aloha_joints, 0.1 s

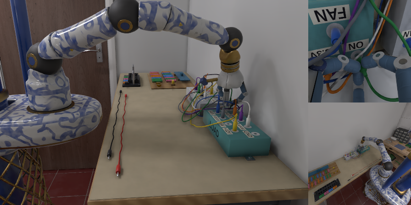R joints 30 62 45 59 -24 60 -52, 707 -30 929, 19 28 -94, 54 77 34, 6, tips 0 -7 130, 12 5 134, -12 4 134. Torso joints 539. Base. Camera 361 -862 1215, 8 95 -31, 100 -8 0
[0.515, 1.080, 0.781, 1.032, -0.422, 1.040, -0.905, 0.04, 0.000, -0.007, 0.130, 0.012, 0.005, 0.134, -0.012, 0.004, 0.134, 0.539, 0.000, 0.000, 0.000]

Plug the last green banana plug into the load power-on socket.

[0.515, 1.084, 0.780, 1.031, -0.423, 1.039, -0.907, 0.00, 0.000, -0.003, 0.127, -0.002, -0.001, 0.124, 0.002, -0.002, 0.124, 0.539, 0.000, 0.000, 0.000]
